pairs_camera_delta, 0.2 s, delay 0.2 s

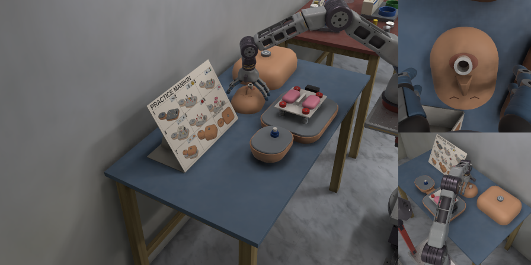R 231 -179 1990, 7 75 66, 93 19 -32, 126, tips 18 -91 134, 18 92 135, -18 92 136, -18 -93 135. Base. Camera 1108, -5 -80 -60

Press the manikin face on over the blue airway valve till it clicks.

position x=+1 y=+22 z=+16 thumb thumb_x=+0 thumb_y=-2 thumb_z=-2 index index_x=+0 index_y=+2 index_z=-2 middle middle_x=+0 middle_y=+3 middle_z=-2 ring ring_x=+0 ring_y=-2 ring_z=-2
